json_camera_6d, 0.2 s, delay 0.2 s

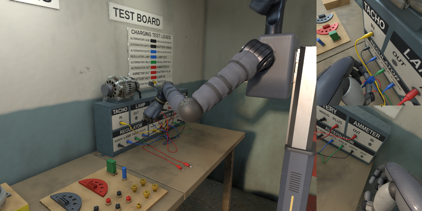R 448 -58 1493, -12 99 4, -80 -13 59, 8, tips 17 30 106, 18 64 108, 6 43 74, -10 40 66, -22 39 60. L -51 85 1158, -9 68 73, 69 -49 53, 1, tips 16 -36 105, 18 -57 108, 6 -46 61, -10 -44 55, -22 -42 50. Base. Camera 496, 0 -98 -21
{"right": {"position": [0.448, -0.058, 1.493], "rotation": [-0.591, -0.039, -0.806, -0.797, -0.126, 0.591], "gripper": 0.008, "thumb": [0.017, 0.030, 0.106], "index": [0.018, 0.064, 0.108], "middle": [0.006, 0.043, 0.074], "ring": [-0.010, 0.040, 0.066], "little": [-0.022, 0.039, 0.060]}, "left": {"position": [-0.051, 0.085, 1.158], "rotation": [-0.714, -0.555, 0.426, 0.694, -0.486, 0.530], "gripper": 0.001, "thumb": [0.016, -0.036, 0.105], "index": [0.018, -0.057, 0.108], "middle": [0.006, -0.046, 0.061], "ring": [-0.010, -0.044, 0.055], "little": [-0.022, -0.042, 0.050]}, "base": [0.000, 0.000, 0.000]}

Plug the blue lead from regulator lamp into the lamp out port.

{"right": {"position": [0.449, -0.058, 1.493], "rotation": [-0.592, -0.038, -0.805, -0.796, -0.128, 0.591], "gripper": 0.009, "thumb": [0.017, 0.030, 0.106], "index": [0.017, 0.064, 0.107], "middle": [0.006, 0.043, 0.073], "ring": [-0.010, 0.040, 0.066], "little": [-0.021, 0.039, 0.059]}, "left": {"position": [0.020, 0.103, 1.139], "rotation": [-0.496, -0.580, 0.647, 0.868, -0.363, 0.339], "gripper": 0.000, "thumb": [0.017, -0.046, 0.101], "index": [0.021, -0.044, 0.099], "middle": [0.006, -0.046, 0.061], "ring": [-0.011, -0.043, 0.055], "little": [-0.022, -0.042, 0.051]}, "base": [0.000, 0.000, 0.000]}
